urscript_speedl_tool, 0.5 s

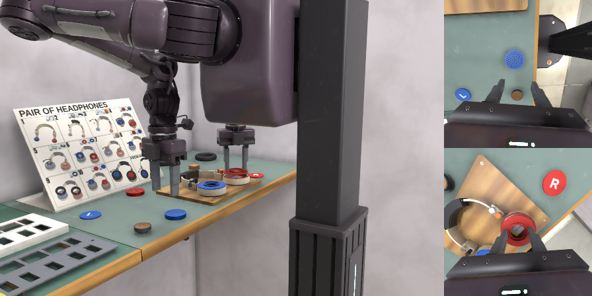R 39 314 1274, 0 100 0, 98 0 20, 44. L -139 288 964, 0 100 0, 74 0 -67, 57. Base. Camera 375, 0 20 98, 100 1 0

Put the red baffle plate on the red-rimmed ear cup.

speedl(in_tool([0.001, 0.001, 0.020, 0.00, 0.00, 0.00]), a=5) # right
rq_move(175) # right
speedl(in_tool([0.000, 0.000, 0.000, 0.00, 0.00, 0.00]), a=5) # left
rq_move(124) # left
set_base([0.000, 0.000, 0.000])
